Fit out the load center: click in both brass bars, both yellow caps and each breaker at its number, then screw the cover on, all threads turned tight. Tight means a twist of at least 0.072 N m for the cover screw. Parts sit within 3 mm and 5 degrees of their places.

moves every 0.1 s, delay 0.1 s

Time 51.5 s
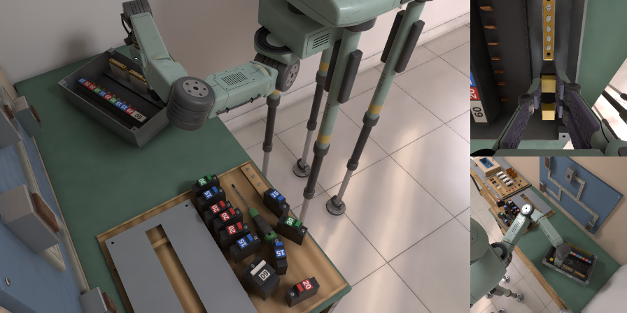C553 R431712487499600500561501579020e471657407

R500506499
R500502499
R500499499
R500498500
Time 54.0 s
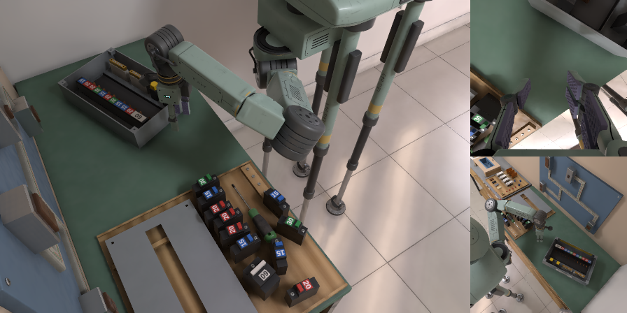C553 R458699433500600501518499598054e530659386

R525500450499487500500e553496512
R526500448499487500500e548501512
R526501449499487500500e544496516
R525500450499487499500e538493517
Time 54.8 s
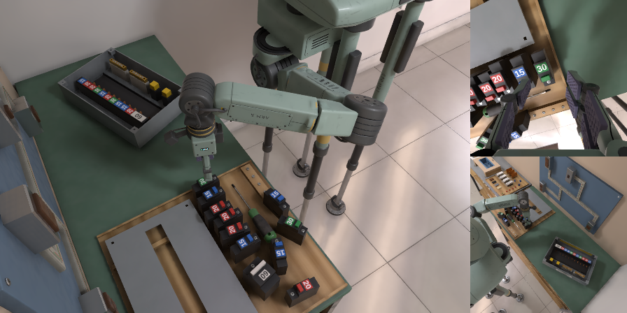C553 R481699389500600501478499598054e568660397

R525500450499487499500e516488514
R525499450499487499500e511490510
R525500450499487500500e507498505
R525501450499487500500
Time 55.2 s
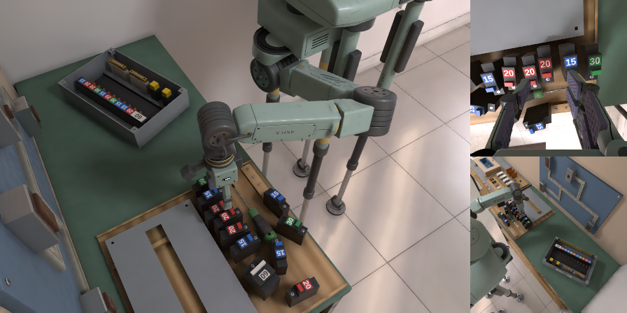C553 R492699369500600501460499592054e573657401

R525500449499487500500
R525500449499487500500
R525500449499487500500
R524501451499487500500
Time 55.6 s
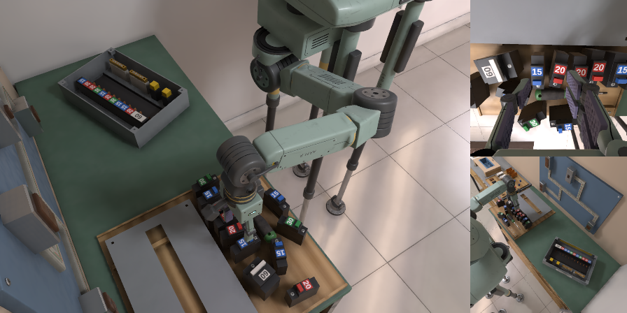C553 R503699348500600501444499583054e573659400

R524502450499487499500
R519505459499490499500
R513509472499493500500
R506510485499496500500
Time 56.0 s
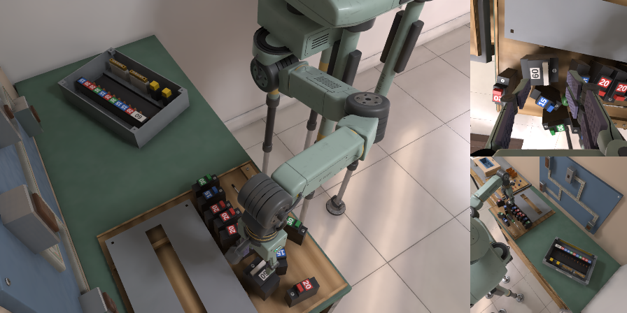C553 R511700332500600501433499574054e569659398

R501506494
hold
hold
hold
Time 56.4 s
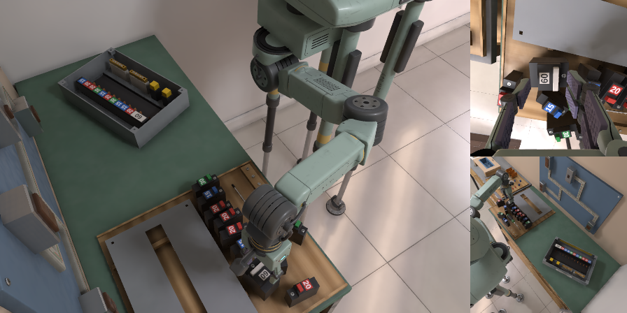C553 R512702330500600500431500573054e569661397

R499509500
R499517500
R499521500
R500516500
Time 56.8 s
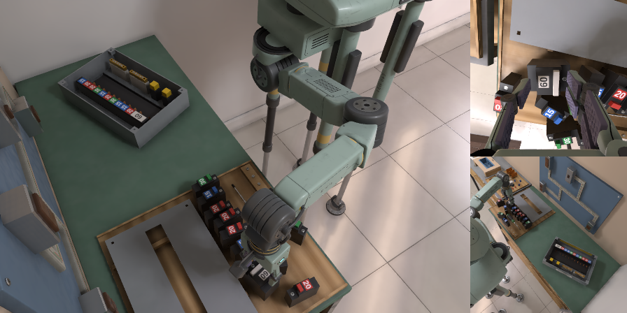C553 R511707329500600500431500573054e569662397

R500509500
hold
hold
R500500501500500500476
hold
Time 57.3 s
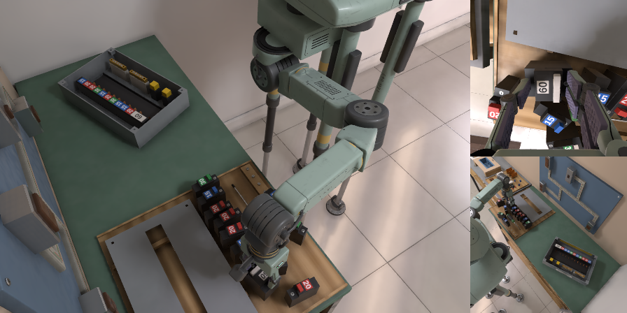C553 R511710329500600500431500573054e570664396

R500500500
hold
hold
hold
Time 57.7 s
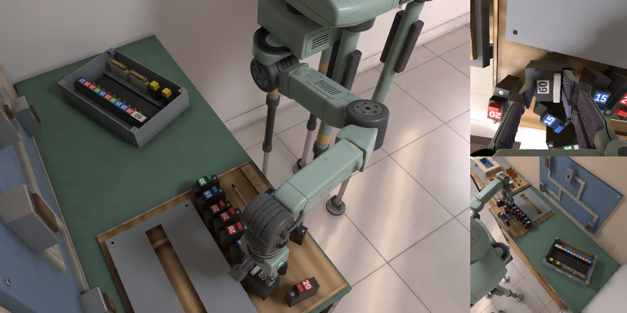C553 R511710330500600500431500573040e570664396

hold
hold
R500498500
R500490500
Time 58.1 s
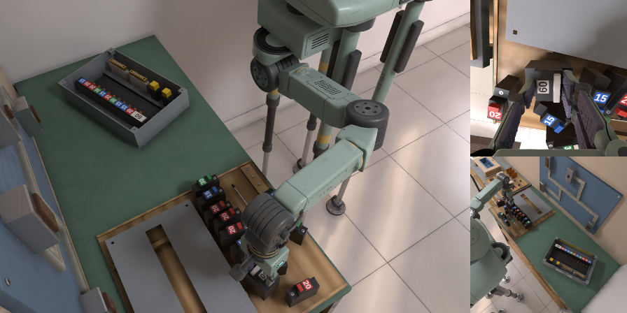C553 R511710330500600500431500573039e570664396

R500479500
R500463500
R499453501
R496455506500501500500
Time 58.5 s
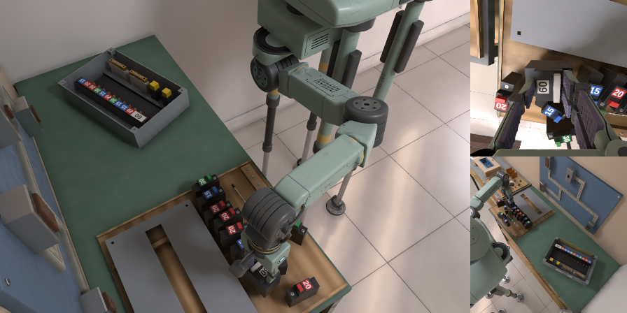C553 R512702330500600500431500573039e569661397

R492464513500504500500
R485476526500508500500
R476484539500512500500
R472492547500514499500
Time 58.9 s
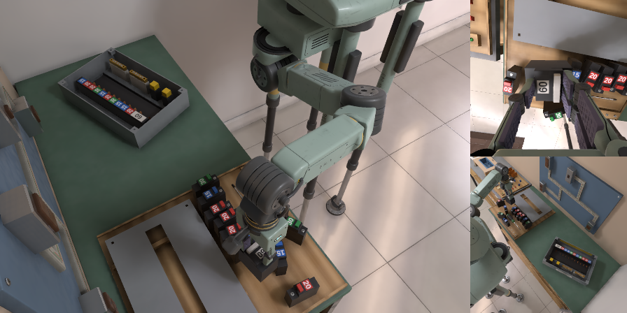C553 R508687335500600500436500576039e566653399

R470497550500515500500
R470500549501515500500
R470500549501515500500
R470499549501515500500
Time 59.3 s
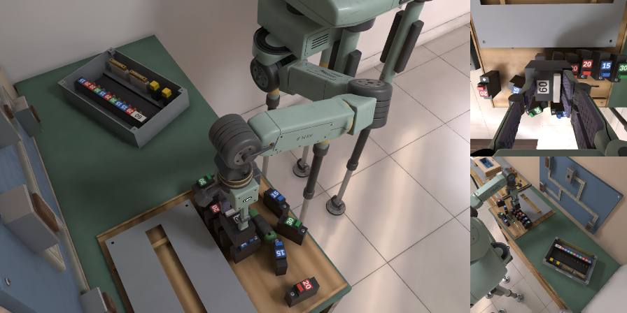C553 R496685354500600499452501588039e569651401

R471499549501515501500
R470499549501515501500
R469500549501515500500
R470500549501515500500e482503489
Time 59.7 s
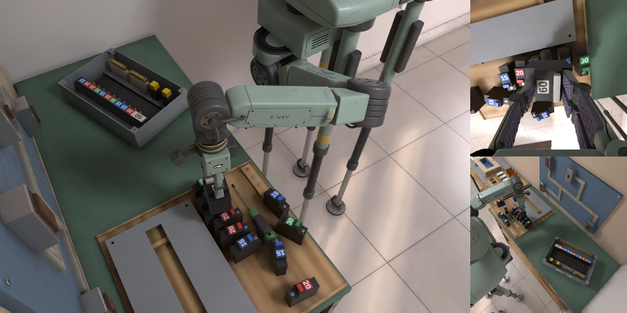C553 R484685374500600499472501596039e567650401

R471500548501515500500e479504488
R470500549501515500500e476500489
R469499550500515500500
R470499550500515501500e468498489
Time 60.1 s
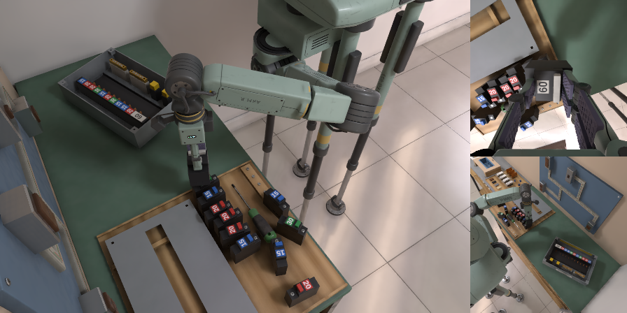C553 R472685394501600500493500600039e559650396

R471499547501514501500e465500489
R470500548501515500500
R470499548501515500500
R470499550500515500500
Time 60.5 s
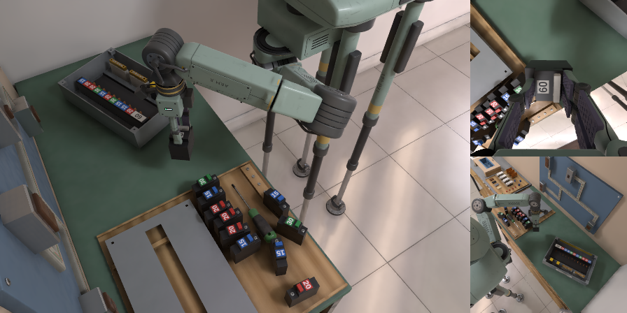C553 R460685414501600500514500599039e544648393

R471499548500514501500
R470499549500515501500e448498499
R470499549501515500500e442505499
R470500548501515500500e443502505
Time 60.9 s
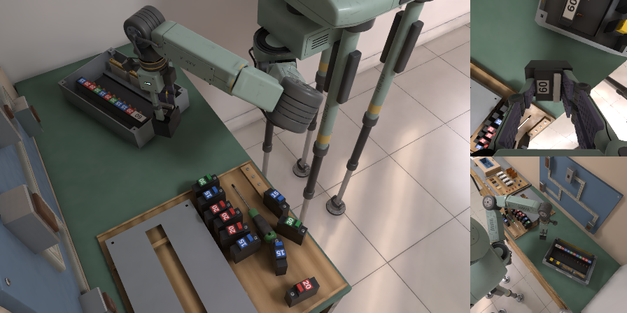C553 R448685435500600499535501594039e525644393

R471501547501514500500e446499511
R472503547500514501500e443508511
R474507543500513501500e446511512
R480513532500510501500
